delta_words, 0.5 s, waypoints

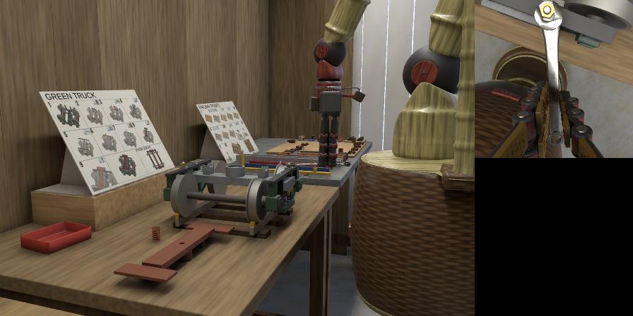R 235 194 1183, -1 100 0, 0 0 100, 12. Base. Camera 364, 0 16 99, 100 1 0

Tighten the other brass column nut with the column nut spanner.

R left 63 up 45 near 16 cw 11 close 12 B500500500
